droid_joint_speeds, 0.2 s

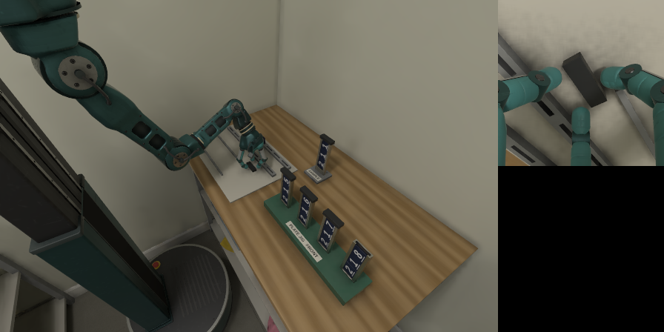R joints -18 17 89 -38 -94 -112, 495 60 884, 0 0 -100, -54 84 0, 41, tips 0 -29 153, 25 14 152, -25 14 153. Torso joints 753. Base. Camera 191 -587 1551, 29 66 -69, 89 -45 -5

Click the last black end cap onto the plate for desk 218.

[0.00, -0.02, -0.14, 0.00, 0.12, 0.10, 0.73, 0.000, 0.000, 0.000, 0.000, 0.000, 0.000, 0.000, 0.000, 0.000, 0.000, 0.000, 0.000, 0.00]
